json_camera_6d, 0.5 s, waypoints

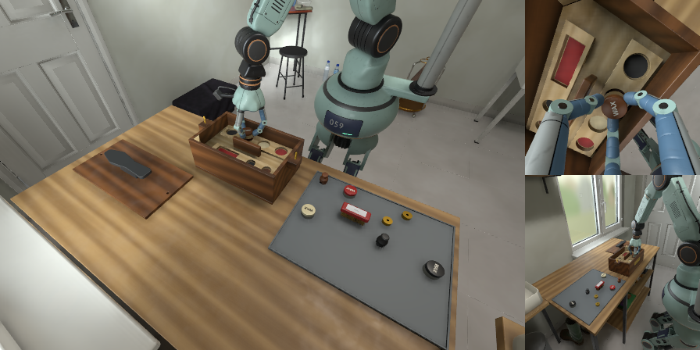R -50 -142 761, -9 72 69, 52 -55 65, 33, tips 0 -22 146, 23 14 147, -21 13 146. Base. Camera 561, 1 -69 -72
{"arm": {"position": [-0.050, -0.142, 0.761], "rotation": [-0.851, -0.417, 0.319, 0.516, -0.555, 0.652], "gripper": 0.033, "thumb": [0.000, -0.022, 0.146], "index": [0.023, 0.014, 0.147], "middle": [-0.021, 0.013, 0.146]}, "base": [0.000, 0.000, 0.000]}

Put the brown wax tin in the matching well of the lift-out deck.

{"arm": {"position": [-0.050, -0.136, 0.768], "rotation": [-0.852, -0.415, 0.318, 0.515, -0.557, 0.652], "gripper": 0.018, "thumb": [0.000, -0.017, 0.144], "index": [0.014, 0.009, 0.143], "middle": [-0.011, 0.008, 0.142]}, "base": [0.000, 0.000, 0.000]}
